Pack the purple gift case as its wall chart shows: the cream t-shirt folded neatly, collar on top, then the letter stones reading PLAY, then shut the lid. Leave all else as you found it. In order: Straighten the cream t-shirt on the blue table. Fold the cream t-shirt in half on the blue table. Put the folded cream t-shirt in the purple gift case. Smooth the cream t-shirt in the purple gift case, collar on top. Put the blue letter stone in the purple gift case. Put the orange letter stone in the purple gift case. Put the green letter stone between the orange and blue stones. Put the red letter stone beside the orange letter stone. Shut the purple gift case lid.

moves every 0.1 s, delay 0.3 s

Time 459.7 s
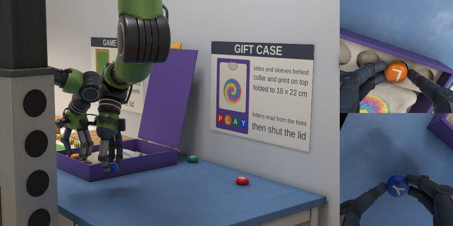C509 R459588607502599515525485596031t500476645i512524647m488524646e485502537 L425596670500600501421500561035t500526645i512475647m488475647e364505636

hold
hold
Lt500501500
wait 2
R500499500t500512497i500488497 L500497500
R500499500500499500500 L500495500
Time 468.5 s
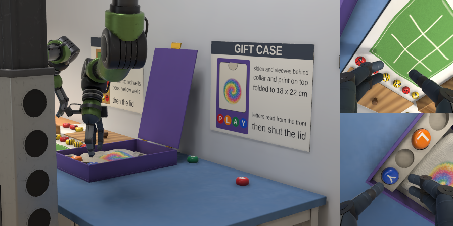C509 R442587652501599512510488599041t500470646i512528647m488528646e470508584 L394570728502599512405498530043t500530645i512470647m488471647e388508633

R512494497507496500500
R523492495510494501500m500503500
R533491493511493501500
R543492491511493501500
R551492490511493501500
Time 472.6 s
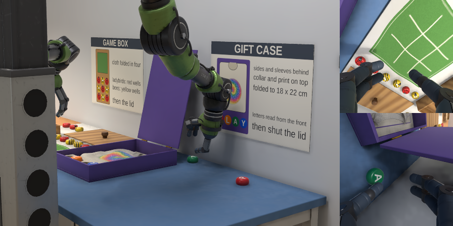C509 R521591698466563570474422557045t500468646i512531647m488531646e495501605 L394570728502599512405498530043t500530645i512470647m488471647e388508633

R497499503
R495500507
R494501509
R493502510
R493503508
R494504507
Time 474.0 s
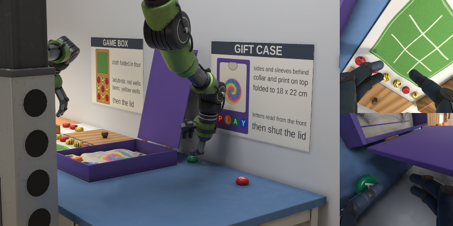C509 R517594704466563570474422557045t500468646i512531647m488531646e497497612 L394570728502599512405498530043t500530645i512470647m488471647e388508633

R501500490t500497500
R502500487
R502500486t500496501
R502500486t500496501
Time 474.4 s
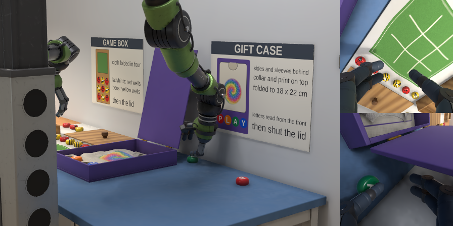C509 R517595704466563570474422557044t500470645i512531647m488531646e497497613 L394570728502599512405498530043t500530645i512470647m488471647e388508633

R502500487t500495501
R501500488t500495501
R501501490t500494501
hold
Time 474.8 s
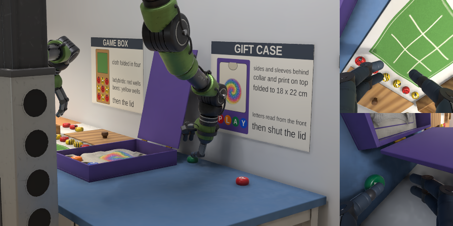C509 R518595700466563570474422557044t500470645i512531647m488531646e496499609 L394570728502599512405498530043t500530645i512470647m488471647e388508633

hold
Rt500494501
hold
Rt500493501
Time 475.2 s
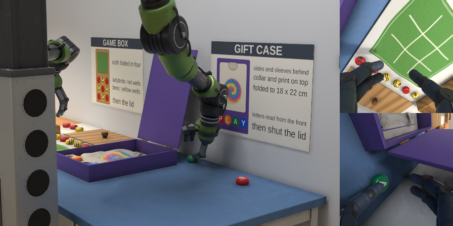C509 R518595698466563570474422557044t500470645i512531647m488531646e495500606 L394570728502599512405498530043t500530645i512470647m488471647e388508633

hold
R499500498t500492501
R499498499
R498497500
R497496502t500492501
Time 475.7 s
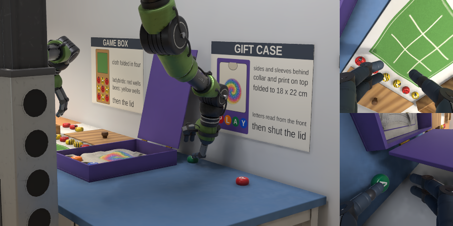C509 R518595697466563570474422557044t500470645i512531647m488531646e495500606 L394570728502599512405498530043t500530645i512470647m488471647e388508633

R496496505500499500500
R494497508500498499500
R493498512500497498500t500497500
R492499516499496498500
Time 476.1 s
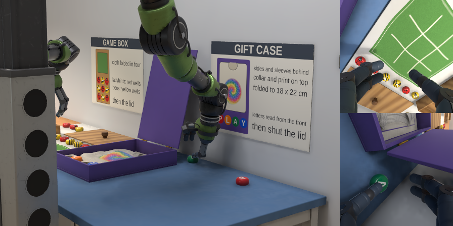C509 R518594698466563570474422557047t500466646i512531647m488531646e495501605 L394570728502599512405498530043t500530645i512470647m488471647e388508633

R492499518499496497500t500499500
R492499519499496497500t500501500
R492499516499496497500t500502500
R493499513499496497500t500503500
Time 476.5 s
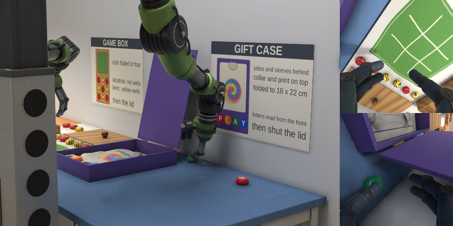C509 R516594701465564569471423557050t500463646i512531647m488531646e495499608 L394570728502599512405498530043t500530645i512470647m488471647e388508633

R495501509t500504499
R496503506
R497505503
R498505501t500501500
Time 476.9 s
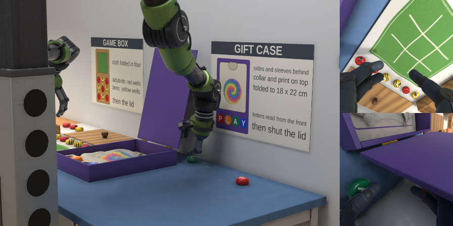C509 R514594707464566566466425557049t500465646i512531647m488531646e496496615 L394570728502599512405498530043t500530645i512470647m488471647e388508633

R499504499
R501502497
R502501494
R504499491
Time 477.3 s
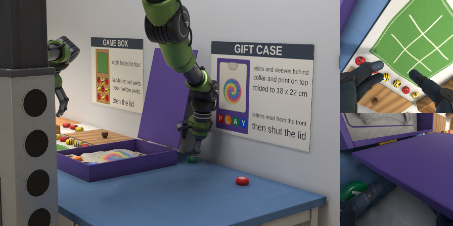C509 R513596708464567565465425556046t500468645i512531647m488531646e497493620 L394570728502599512405498530043t500530645i512470647m488471647e388508632

R505499489
R505499488
R506499488t500499500
R505499488
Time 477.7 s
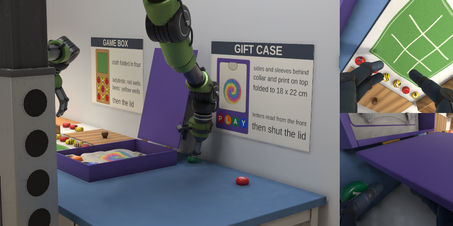C509 R513596708464567565465425556045t500469645i512531647m488531646e498493619 L394570728502599512405498530043t500530645i512470647m488471647e388508633

R506499489
R505500489
R506500489
R506500488
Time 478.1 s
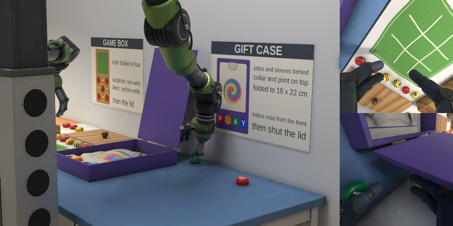C509 R515596704464567565465425556045t500468645i512531647m488531646e497496615 L394570728502599512405498530043t500530645i512470647m488471647e388508633

R505499489
R504499491t500499501
R503499494t500498501
hold
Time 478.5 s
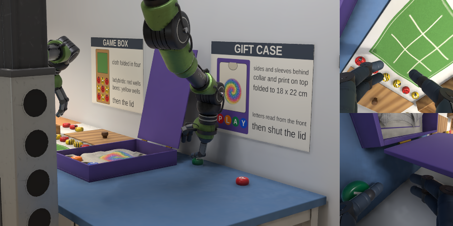C509 R517596701464567565465425556045t500469645i512531647m488531646e497497612 L394570728502599512405498530043t500530645i512470647m488471647e388508633

hold
R499500498
Rt500498500
hold
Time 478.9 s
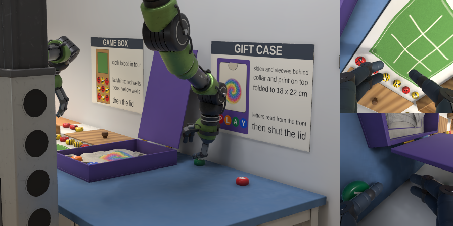C509 R518596699464567565465425556045t500468646i512531647m488531646e496498610 L394570728502599512405498530043t500530645i512470647m488471647e388508633

hold
R500500497
R502499495
R503499491t500497500
R505499488
R505500486
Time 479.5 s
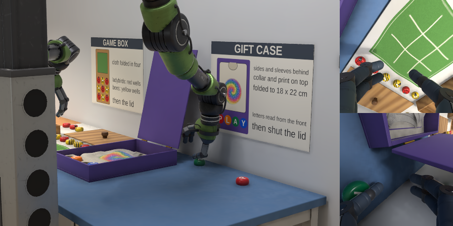C509 R518596699464567565465425556045t500469646i512531647m488531646e496499609 L394570728502599512405498530043t500530645i512470647m488471647e388508633

R506500486
R506500486
R506500486
R506500486
